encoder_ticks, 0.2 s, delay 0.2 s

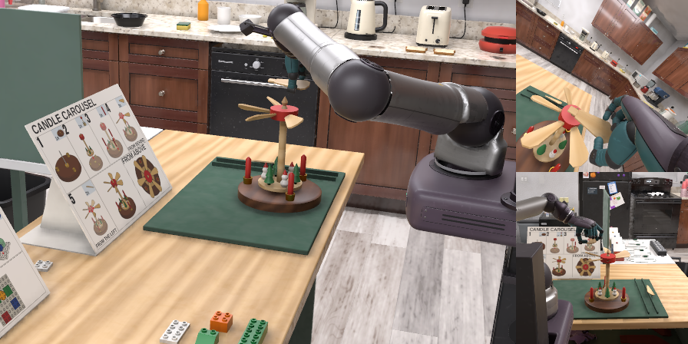R joints -61 75 -106 109 34 58 51, 456 -143 318, 4 -29 -96, -6 -96 29, 21, tips 17 22 107, 17 70 108, 7 45 63, -10 43 56, -22 42 51. Torso joints 779. Base. Camera -16 1450 689, 31 -89 -33, -94 -35 4
1355,2899,847,3285,2433,2713,2626,21,17,22,107,17,70,108,7,45,63,-10,43,56,-22,42,51,779,0,0,2048

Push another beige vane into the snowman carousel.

1325,2922,900,3504,2476,2459,2528,6,18,33,103,19,58,103,7,45,63,-11,43,56,-21,41,52,779,0,0,2048
